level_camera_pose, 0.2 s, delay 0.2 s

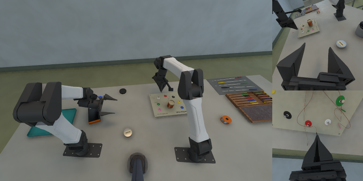R 193 594 549, -4 100 6, -89 0 -47, 1. L -128 516 351, 94 33 2, -13 42 -90, 75. Camera 645, 0 73 68, 100 0 0
R548648387496600506411500453001 L468629338594533502487542410075

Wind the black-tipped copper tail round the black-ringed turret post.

R548647397494598516404499474000
